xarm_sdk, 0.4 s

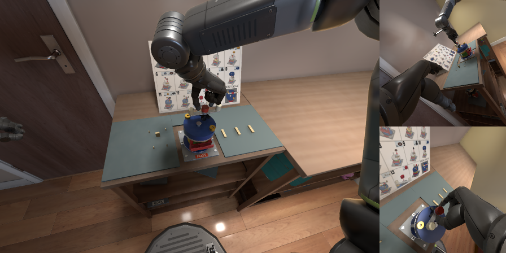R 475 -150 176, -1 0 -100, 21 -98 0, 18, tips 15 24 124, 15 70 125, 6 44 67, -10 42 58, -22 41 53. L 389 346 186, 21 -45 -86, -37 78 -50, 96, tips 15 12 123, 21 -106 124, 4 -106 125, -13 -107 122, -28 -104 102. Base. Head -13 40. Camera 156 -16 462, 63 -17 -76, -22 -97 4
right.set_servo_cartesian([475.2, -150.3, 175.6, -179.8, 0.4, 12.2])
right.set_gripper_position(155)
right.move_thumb(14.6, 24.3, 123.9)
right.move_index(14.9, 69.9, 125.0)
right.move_middle(6.5, 43.8, 66.8)
right.move_ring(-10.2, 41.7, 58.4)
right.move_little(-21.8, 40.5, 53.2)
left.set_servo_cartesian([388.8, 345.7, 186.0, -149.9, 0.0, -154.9])
left.set_gripper_position(850)
left.move_thumb(15.1, 12.0, 123.1)
left.move_index(21.1, -105.7, 124.2)
left.move_middle(4.0, -106.2, 125.3)
left.move_ring(-12.5, -106.9, 121.6)
left.move_little(-28.1, -104.4, 102.2)
base.move(0.0, 0.0, 0.0)
head.move(-13.0, 40.0)

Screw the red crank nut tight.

right.set_servo_cartesian([474.0, -151.1, 175.7, -179.9, 0.0, 67.0])
right.set_gripper_position(165)
right.move_thumb(15.0, 23.8, 123.8)
right.move_index(14.9, 70.4, 124.8)
right.move_middle(6.5, 43.9, 72.1)
right.move_ring(-10.1, 40.6, 63.6)
right.move_little(-21.6, 39.6, 57.9)
left.set_servo_cartesian([388.1, 344.8, 186.6, -149.9, 0.1, -154.9])
head.move(-13.2, 39.9)
